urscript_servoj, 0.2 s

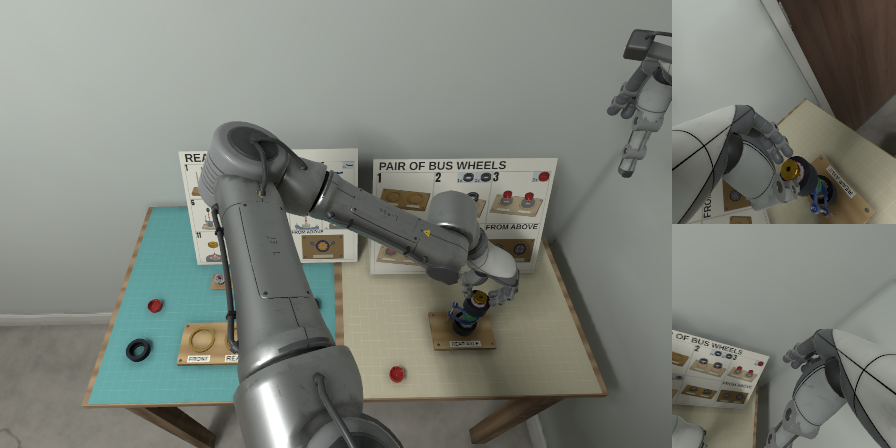R joints 106 35 -57 84 -108 100 -113, 605 45 555, 0 0 -100, 100 0 0, 104, tips 9 -10 133, 25 112 135, 7 113 135, -11 113 131. L joints 76 62 -96 125 71 -30 9, 533 108 178, -1 1 -100, -25 97 2, 31, tips 15 -27 134, 25 -74 135, 7 -74 136, -11 -43 71. Torso joints 835. Base. Camera 80 224 908, 55 25 -80, 40 -92 -1
servoj([1.8464, 0.6160, -0.9976, 1.4669, -1.8825, 1.7427, -1.9647]) # right
rq_move(0) # right
set_thumb([0.009, -0.010, 0.133]) # right
set_index([0.025, 0.112, 0.135]) # right
set_middle([0.007, 0.113, 0.135]) # right
set_ring([-0.011, 0.113, 0.131]) # right
servoj([1.3291, 1.0907, -1.6717, 2.1784, 1.2317, -0.5238, 0.1497]) # left
rq_move(180) # left
set_thumb([0.015, -0.027, 0.134]) # left
set_index([0.025, -0.074, 0.135]) # left
set_middle([0.007, -0.074, 0.136]) # left
set_ring([-0.011, -0.043, 0.071]) # left
set_torso([0.835])
set_base([0.000, 0.000, 0.0000])

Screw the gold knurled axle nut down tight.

servoj([1.8491, 0.6174, -0.9971, 1.4633, -1.8792, 1.7433, -1.9681]) # right
servoj([1.0827, 1.0862, -1.4630, 2.2654, 0.7650, -0.7744, 0.7222]) # left
set_thumb([0.015, -0.028, 0.134]) # left
set_ring([-0.011, -0.044, 0.071]) # left
set_torso([0.832])
set_base([0.000, 0.000, -0.0002])
